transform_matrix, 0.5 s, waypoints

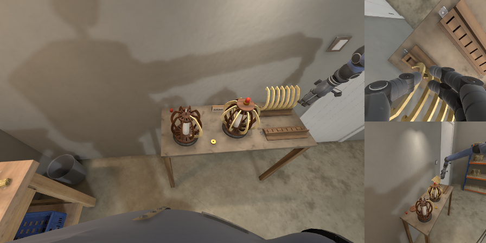R 909 -658 180, 20 15 -97, -81 58 -7, 12, tips 0 -18 177, 15 16 178, -15 16 178. Base. Head 8 53. Camera 131 0 869, 60 9 -80, 14 -99 -1
matrix: -0.553 -0.809 0.198 0.909 -0.798 0.583 0.155 -0.658 -0.241 -0.073 -0.968 0.180; gripper: 0.012; thumb: 0.000 -0.018 0.177; index: 0.015 0.016 0.178; middle: -0.015 0.016 0.178
base: 0.000 0.000 0.000
head: 0.136 0.921

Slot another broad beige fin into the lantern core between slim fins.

matrix: -0.558 -0.805 0.202 0.933 -0.791 0.589 0.166 -0.656 -0.252 -0.067 -0.965 0.162; middle: -0.015 0.015 0.178
